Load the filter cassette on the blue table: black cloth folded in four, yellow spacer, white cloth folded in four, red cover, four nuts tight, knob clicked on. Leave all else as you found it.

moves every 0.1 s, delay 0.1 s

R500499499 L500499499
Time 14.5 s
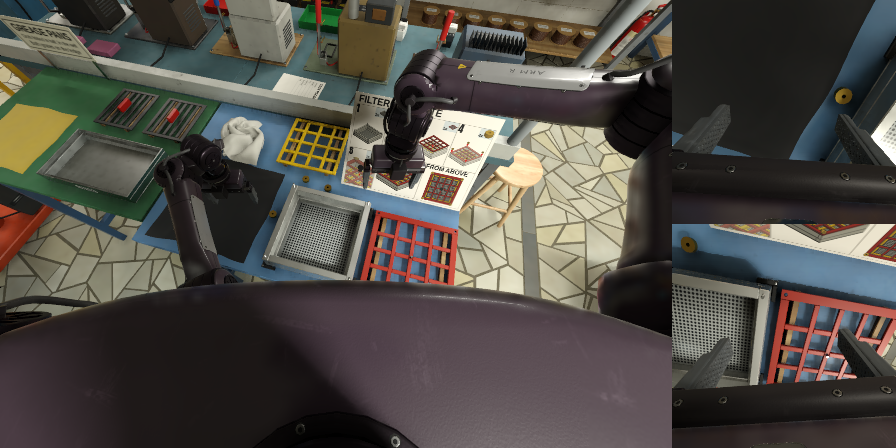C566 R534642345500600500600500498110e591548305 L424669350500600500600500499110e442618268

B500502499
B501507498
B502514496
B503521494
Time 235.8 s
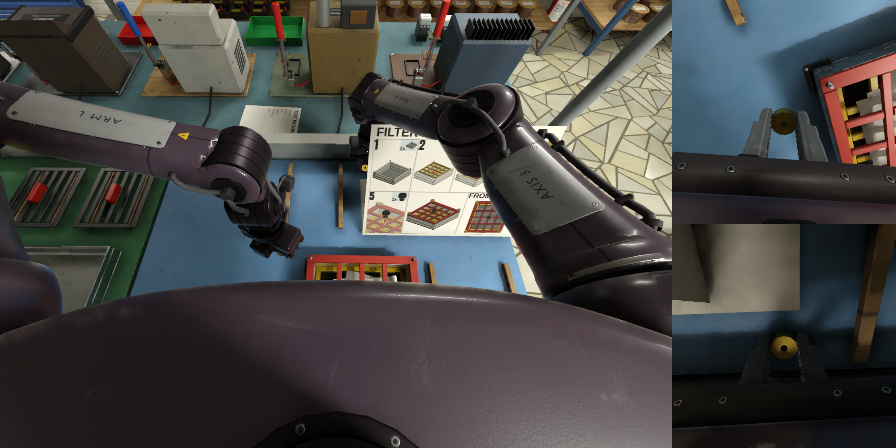C566 R524667377500600500400500497025e548563312 L469638299500600500589500455024e401542303

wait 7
R502499497
hold
hold
hold
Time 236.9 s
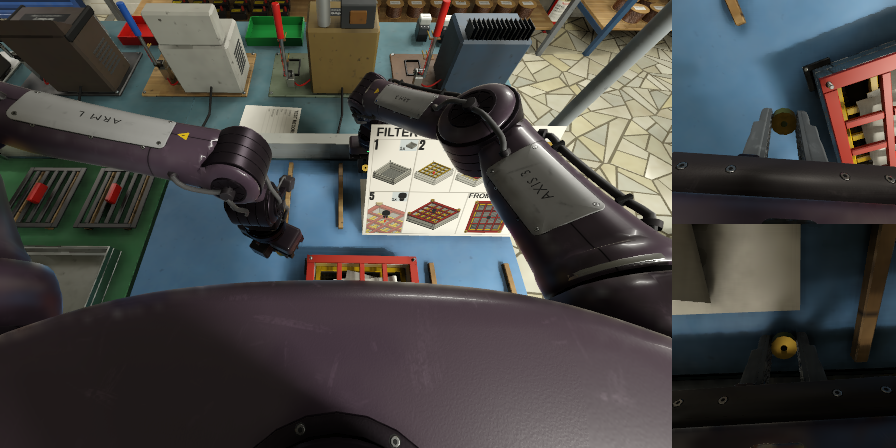C566 R524667377500600500400500497025e548563312 L469638299500600500589500455024e401542303

R501484497
R501468497
R502451497
R502440496
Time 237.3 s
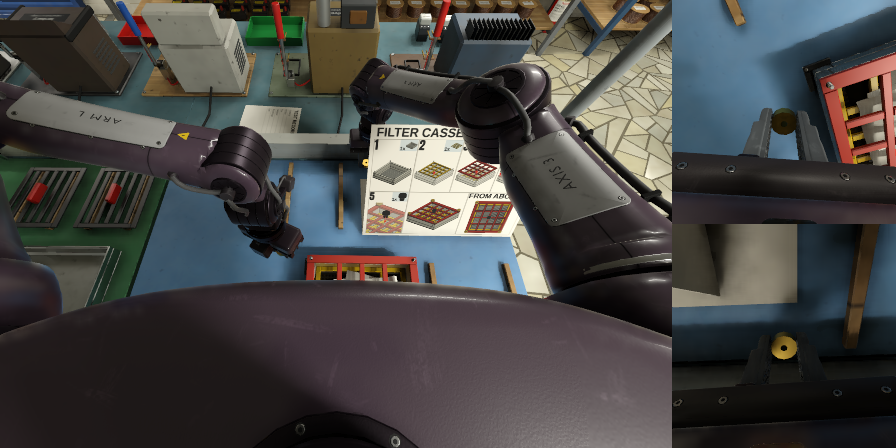C566 R524658376500600500400500497025e552558313 L469638299500600500589500455024e401542303

R502434497
R501433497
R501433498
R501433498e495462494
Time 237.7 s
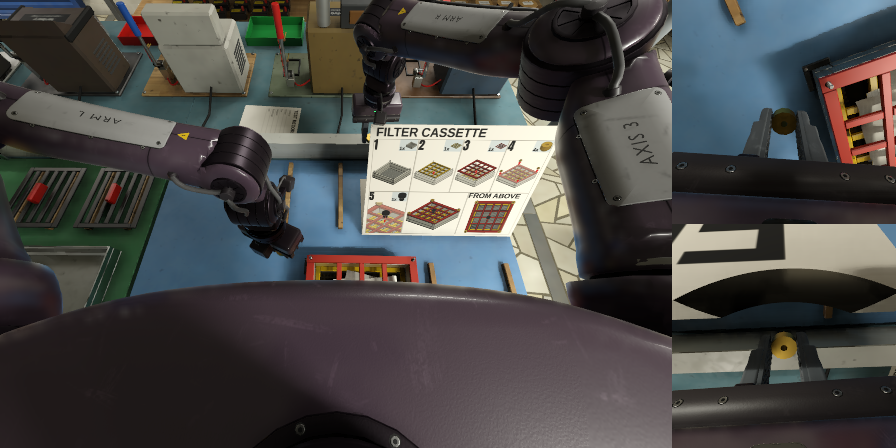C566 R524630376500600501400500497025e560540314 L469638299500600500589500455024e401542303

R501434498e491459491
R500435495e489459488
R500444480e503458484
R500456462e520462481
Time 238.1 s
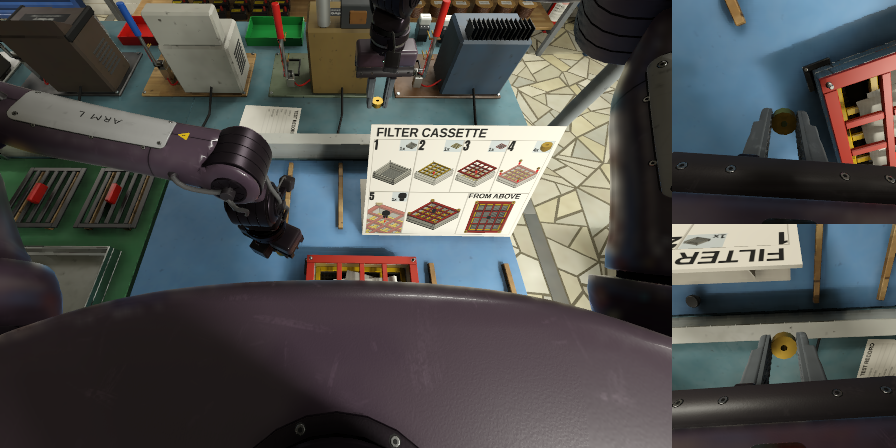C566 R524601375500600501400500497025e560522309 L469638299500600500589500455024e401542303

R502475447e534471480
R502492436e537479479
R501500432e536488481
R499501433e531490481
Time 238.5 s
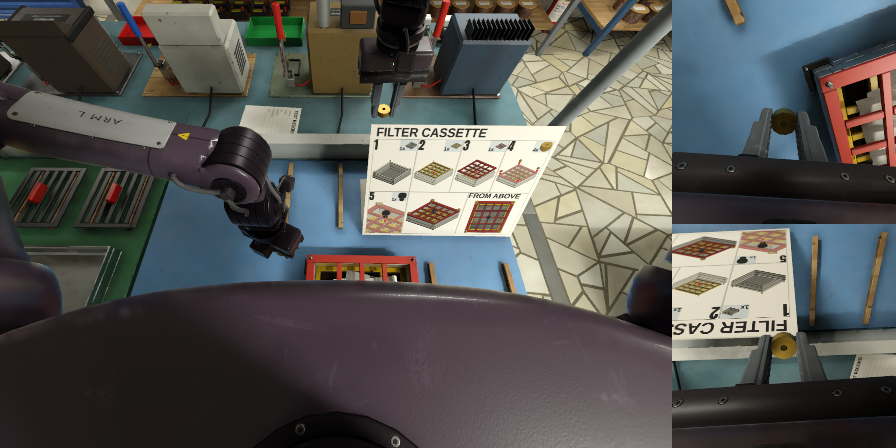C566 R523592351500600501400500497025e574507300 L469638299500600500589500455024e401542304

R498500433e525489480
R499501433499498500500e523493483
R503508438499488500500e522499487 L502499499
R507515447499476500500 L506499500
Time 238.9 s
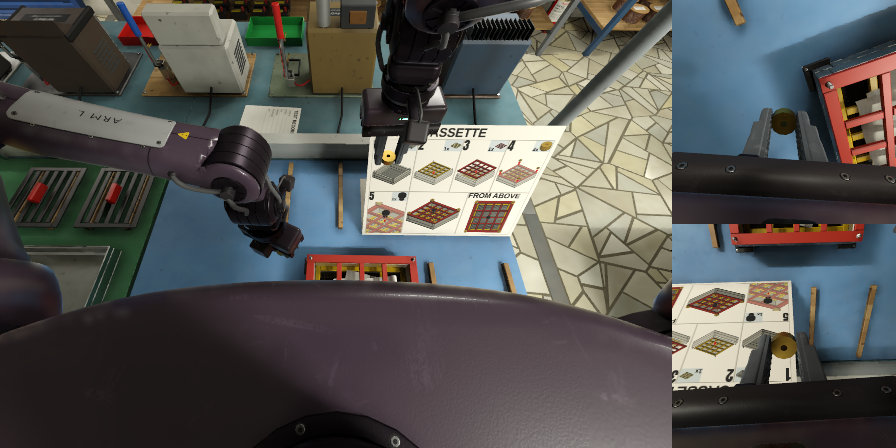C566 R523593323500600501400501494025e586503291 L469638299500600500589500455024e401542304

R512523464499464500500 L509500500
R515527481500455501500 L511500501
R517529489499452501500 L511500501
R517529490500452500500 L511499500
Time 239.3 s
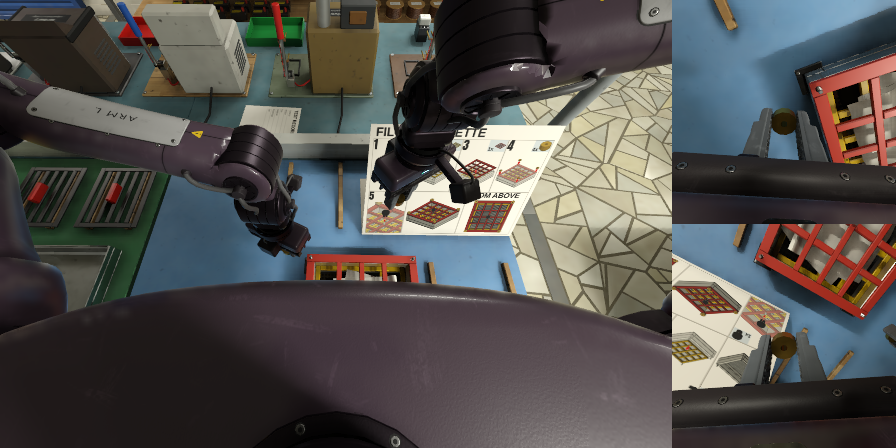C566 R528604310500600500420500440025e594505288 L473638300500600500589500455024e405543306

R516529489500452500500 L511499500
R516528488500452500500e512518503 L510499499
R516528489500452500500e516525505 L510499499
R517529489500452500500e519529504 L511499500
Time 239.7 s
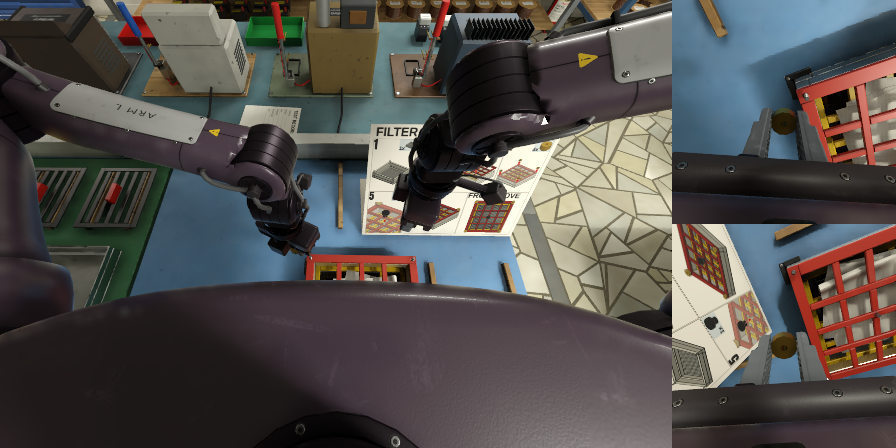C566 R536616306500600500480500402025e599511289 L477638300500600500589500455024e409543309

R517529490500452500500e518533503 L511500501500499499500
R517528490500452500500e516531500 L510500500
R515527489501453500500e516530497 L510499500
R514526489501455500500e515528495 L509499500
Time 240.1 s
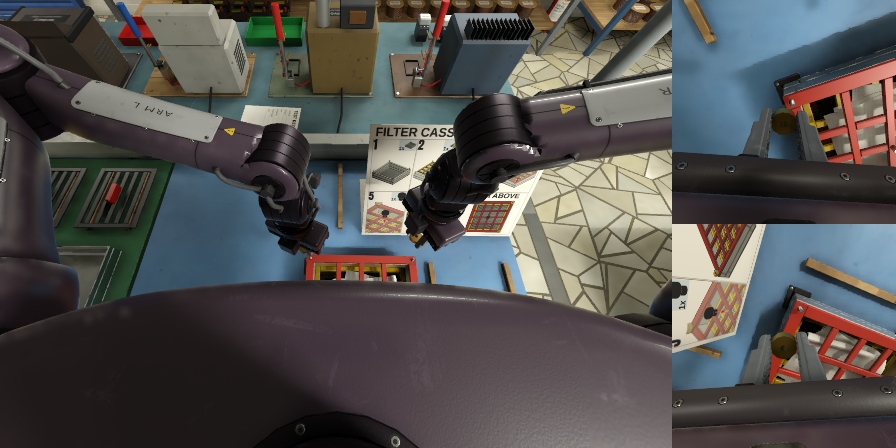C566 R543630301500600500550500414025e606525289 L482638300500600500590499456024e413543310

R512521491500464500500e511520495 L507499500
R508514494500475500500e507513496 L505499499
R504506497500487500500e504508497
hold
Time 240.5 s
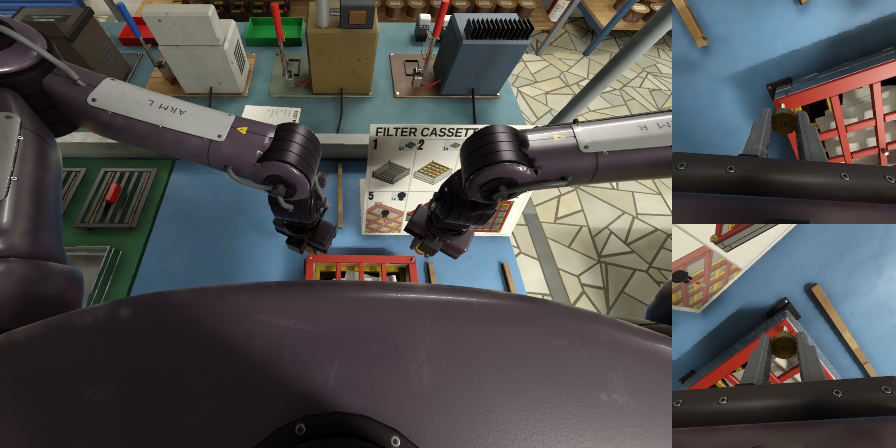C566 R547638298499600500584500446025e611534287 L485638301500600500590500456024e417543312

hold
hold
hold
R499499499500499500500
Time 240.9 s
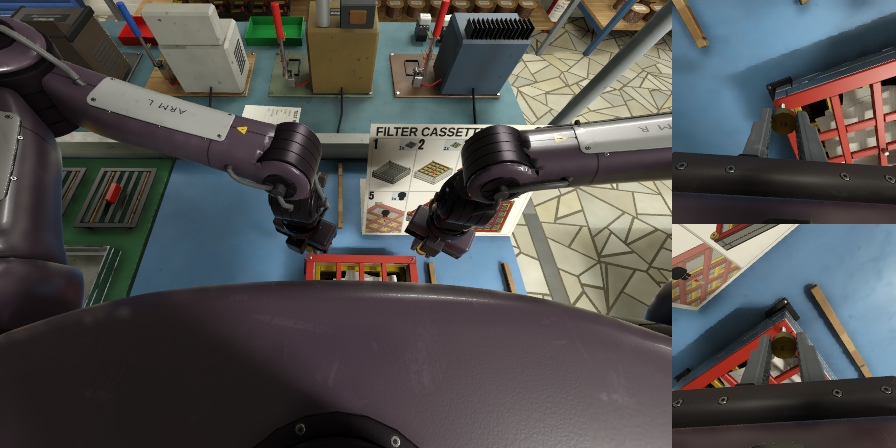C566 R548638298500600500585500447025e612535286 L485638301501600500590499456024e417543312

hold
L499500499
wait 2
L499499499
hold
R498504497500498500500 L498504498
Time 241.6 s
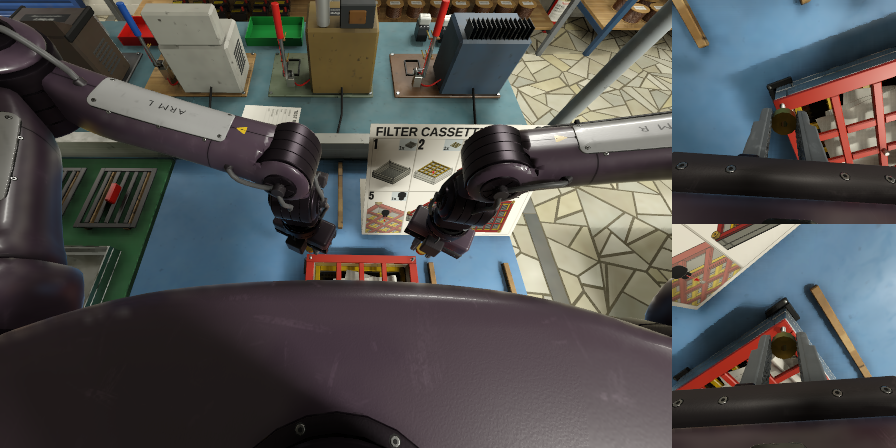C566 R548638298499600499585500448025e612535286 L485638301500600500590499456024e417544312

R497512495500494500500 L497512495501498500500e503504501
R496517495501493500500 L497516494
R496516496501494500500 L497516494500498500500
R497513496500496500500 L498513496
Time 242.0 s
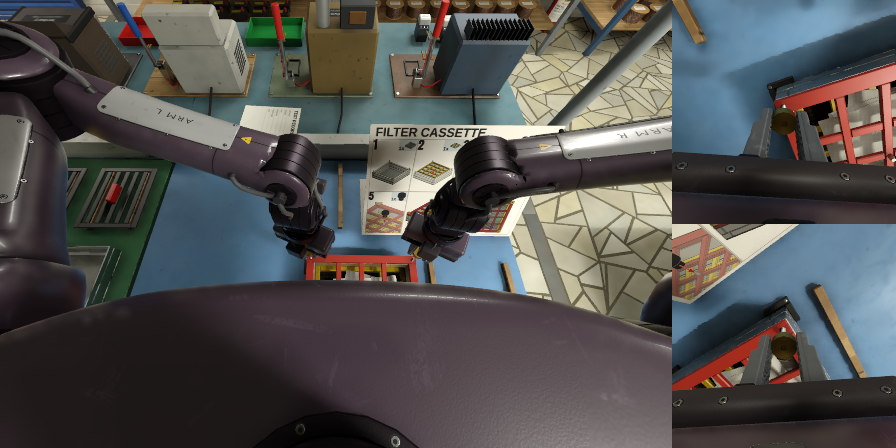C566 R547643297499600500589500454025e610537289 L484643300500600501590500457023e417546312

R499510497 L498511498
R500507499 L499507498
R499503499 L500503498
hold
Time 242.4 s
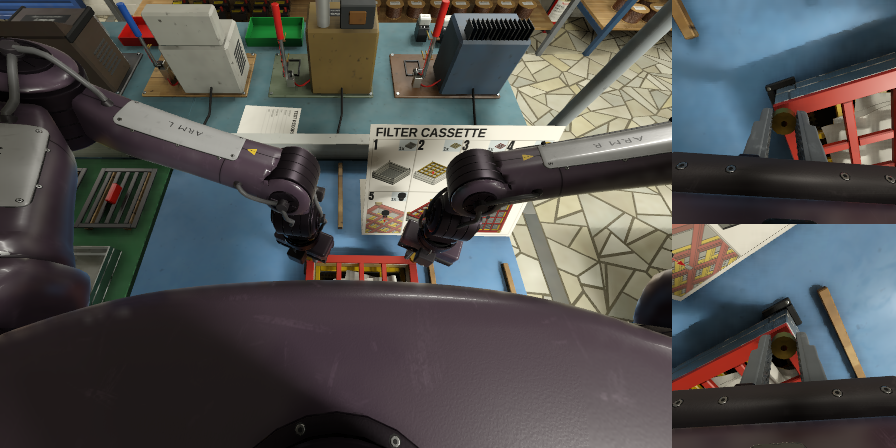C566 R546648297500600500590500457025e609540291 L483648299500600500591500458023e418549312

hold
L499499499
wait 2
R498499500
R497499500
R497499500
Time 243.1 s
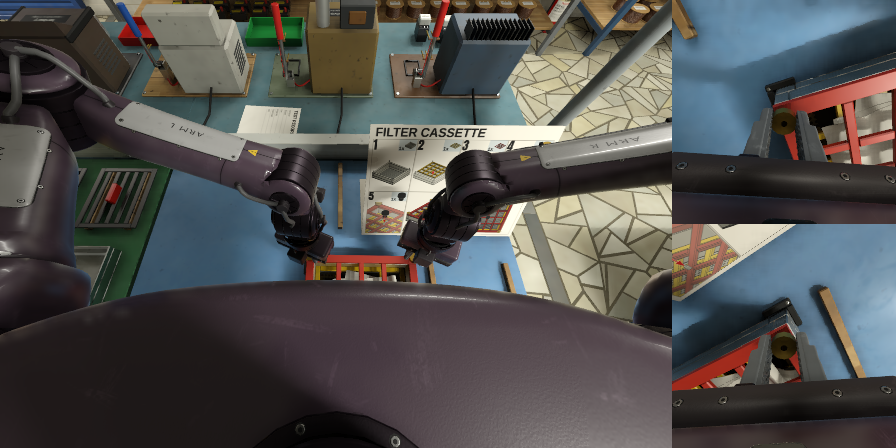C566 R546648297500600500590500457025e609540291 L483648299500600500591500458023e417549312

hold
hold
R497502500 L498503499
R497505500500504500500 L499506499500504500500
R497504500500523500500 L499505499500523500500
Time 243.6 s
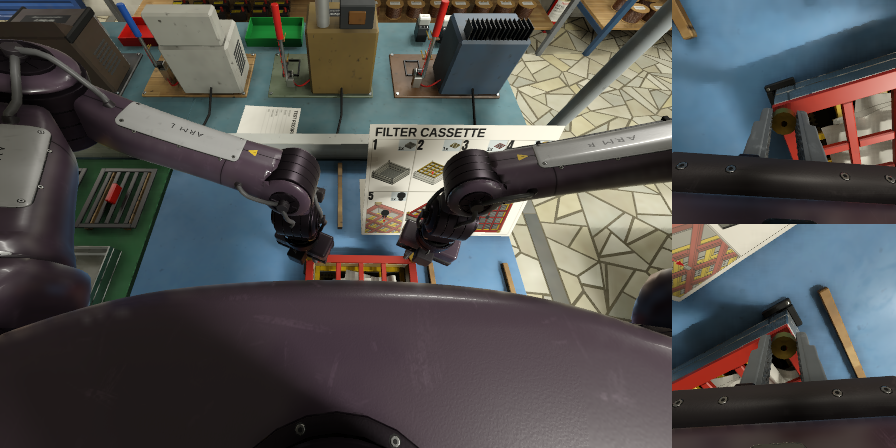C566 R546649297500600499590500457025e608540292 L483648299500600500591500458023e417550312

R497501499501543501500e506514495 L499501499500543500500e505491502
R497501500501553501500 L499501499500552500500
R497500500501555501500 L499501499500555500500
R497500500501556501500 L499501499500555500500e507487502
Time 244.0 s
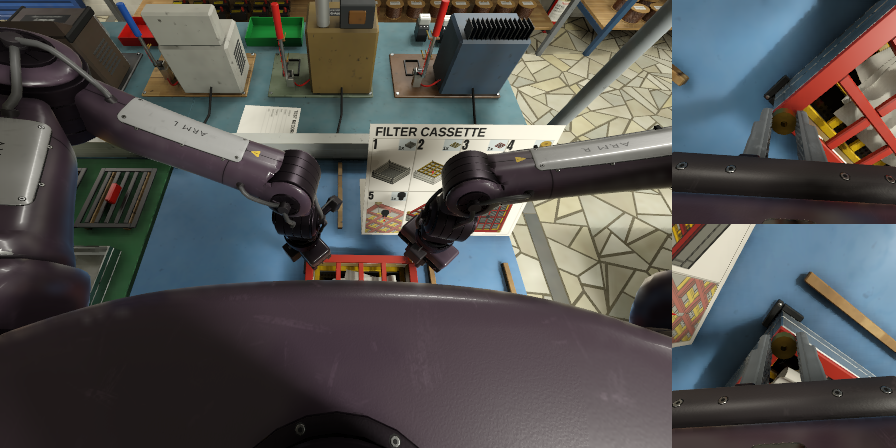C566 R546649297500600499556499417025e609544291 L483649299500600500557500418023e419547313

R497500500501556501500 L499501499500555500500
R497500500501555501500 L499501499500555500500
R497500500501555500500 L499501499500555499500e509486501
R497500500501556500500 L499501499500555500500
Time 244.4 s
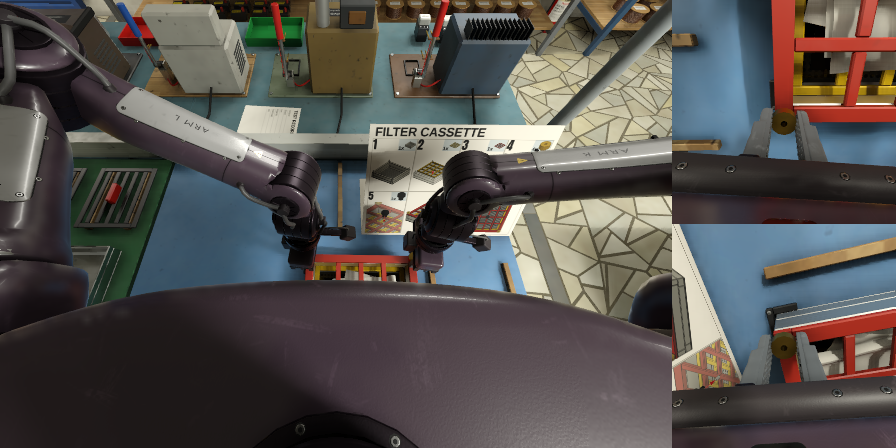C566 R546649297500600499476499403025e611548289 L483649299500600500478500402023e422542314

R497500500501556500500 L499501499500554500500
R497500500501555500500 L499501499500554499500
R497500500501555500500e499502501 L499501499500555500500e510487500
R497500500501555500500 L499501499500555500500
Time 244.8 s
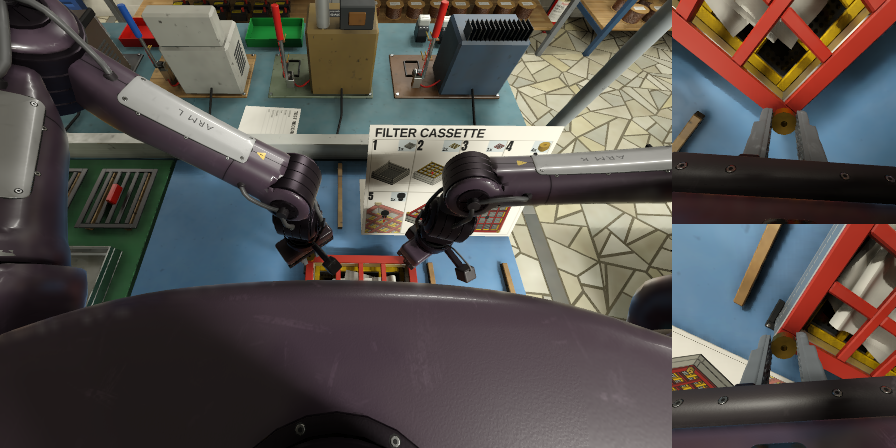C566 R546650297500600500412500452025e612551288 L483650299500600500413500450023e425536314

R497500500501555500500 L499501499500554500500
R497500500500555500500e499503500 L499501499500554500500e505497500
R497500500500556500500 L499501499500555500500e502500500
R497500500500556500500 L499500499500554500500e499503501
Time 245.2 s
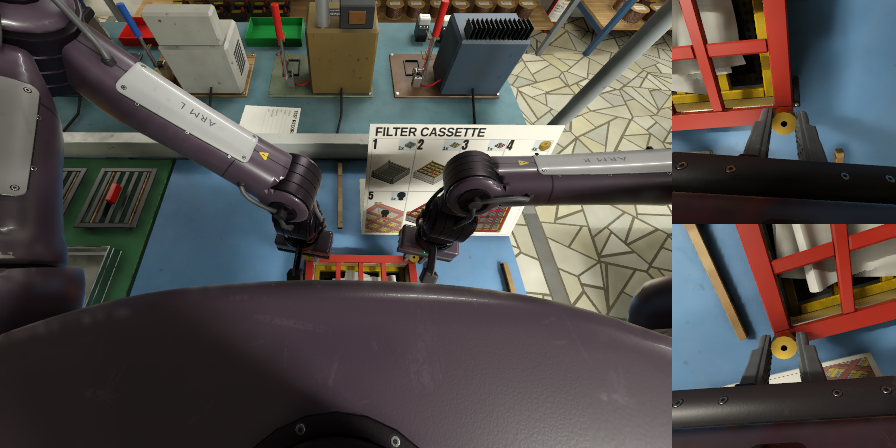C566 R546649297500600500405500532025e612551288 L483649299500600500405500530023e429531314

R497500500500556500500 L499500499500555500500
R497500500500555500500 L499500499500555500500e501501500
R497500499500555500500 L500500499500554500500
R497500499500555500500 L500500499500554500500e502501500
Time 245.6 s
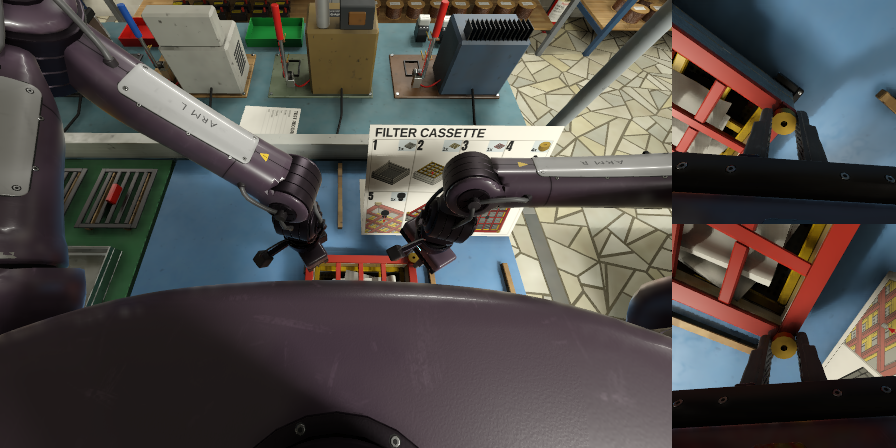C566 R546650297500600500460500592025e613554287 L483649299500600500458500591023e429531314

R497500499500556500500 L500500499500554500500e499502501
R497500499500556500500 L500500499500554500500
R497500499500555500500 L500500499500554500500e502500500
R497500499500555501500e500504500 L500500499500554500500e498503501
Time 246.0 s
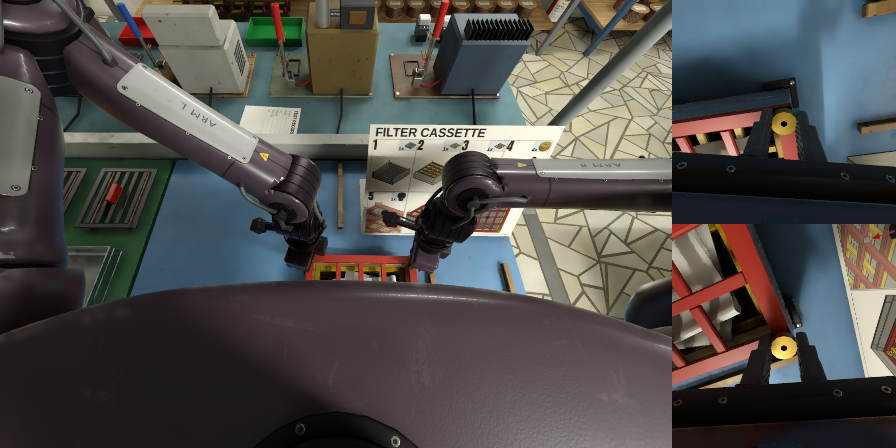C566 R546650297501600500541500591025e613556286 L483650299500600500537500593023e430531314

R497500499500555500510 L500500499500555500510e497504501
R497500499500555500508 L500500499500555500500
R497500499500548501500 L500500499500547500500
R499500499500510500500 L500500499500508500500
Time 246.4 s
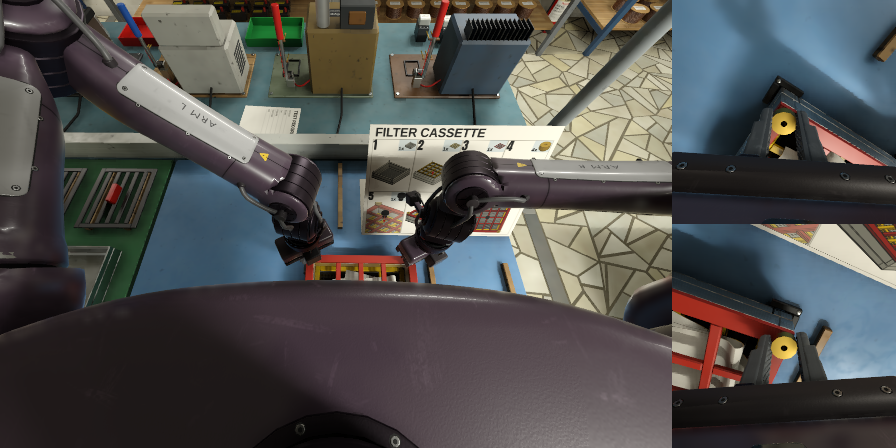C566 R546650297500600499595500532032e613558285 L483650299500600500593500536023e430531314

R500499500501468500500 L500500499500467500500
R499499500501449500500e497494504 L499500499500449500500
R499499499500446500500 L498500499500446500500
R499499499500445500500 L498499499500445500500
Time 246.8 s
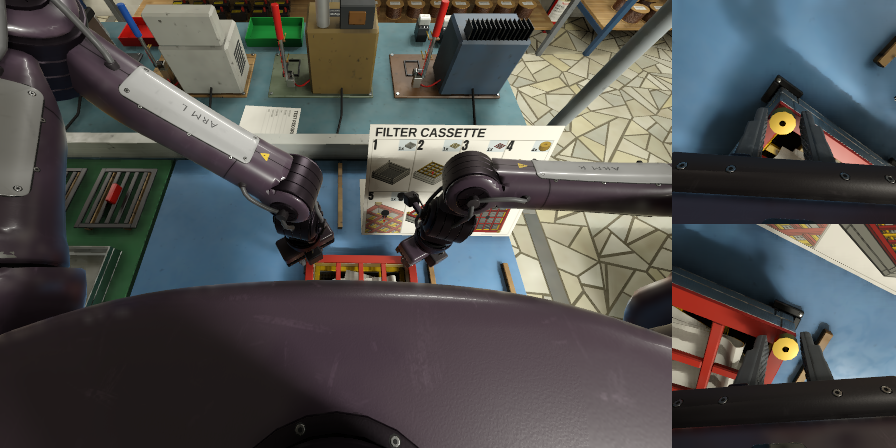C566 R545650297500600500584500555033e613557285 L483650299500600500581500559033e428533314

R499500498500445500500 L499499499500445500500
R500500499500446500500e497496505 L499500499500446500500e492512501
R500499499500445500500 L499500499501445500500
R499499499501445500500 L500500499501445500500
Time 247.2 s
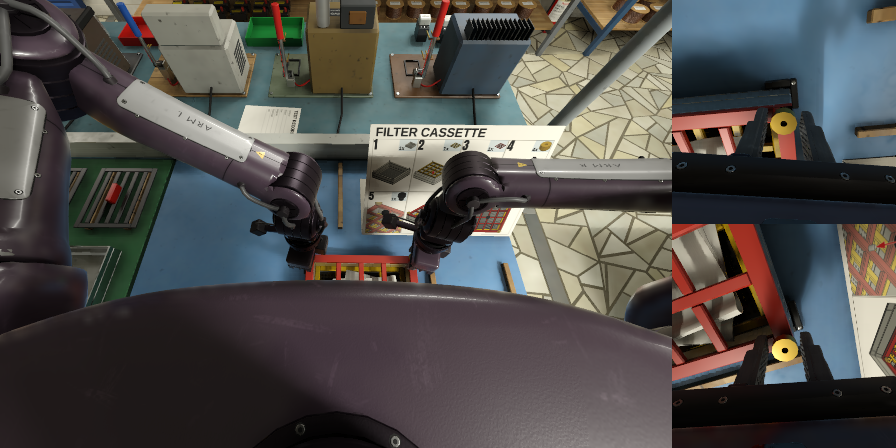C566 R546650297500600499516501599033e613555286 L483650299500600500511500599033e424539314

R499500499501446500500e498495503 L499500499500446500500
R499499499500446500500 L499499499500446500500
R499499499500446500500 L499499499500446500500e495511499
R499499499500445500500 L499500499500445500500
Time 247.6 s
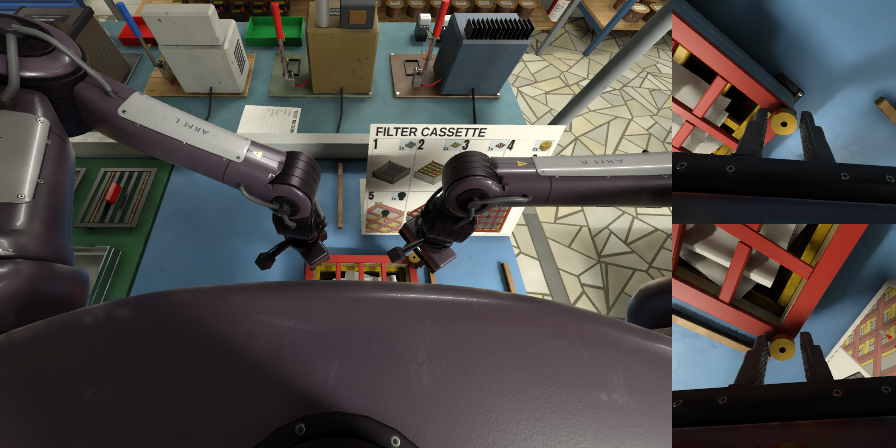C566 R546649297500600500438500579033e613553287 L483649299500600500434500575033e420545313

R500500499500445500500e498494503 L500500499500446500500
R500500499501446500500 L500500499500446500500
R499499499501446500500 L499500499500445500500
R499499499500445500500e497494503 L499500499500445500500e497508498
